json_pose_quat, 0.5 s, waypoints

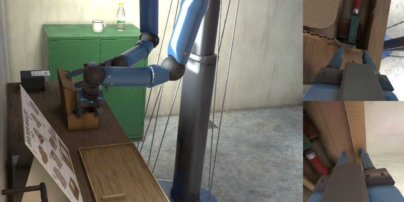R 473 -102 150, 94 -16 -30, 29 -5 96, 43. L 462 86 74, -8 -51 -86, -99 15 1, 60. Base. Camera 943 1462 708, -45 -81 -37, -88 47 6
{"right": {"position": [0.473, -0.102, 0.150], "rotation": [0.454, 0.614, 0.521, 0.383], "gripper": 0.043}, "left": {"position": [0.462, 0.086, 0.074], "rotation": [0.204, 0.628, -0.731, 0.172], "gripper": 0.060}, "base": [0.000, 0.000, 0.000]}

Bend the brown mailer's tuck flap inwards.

{"right": {"position": [0.456, -0.098, 0.194], "rotation": [0.321, 0.695, 0.585, 0.268], "gripper": 0.048}, "left": {"position": [0.462, 0.085, 0.063], "rotation": [0.196, 0.630, -0.732, 0.170]}}
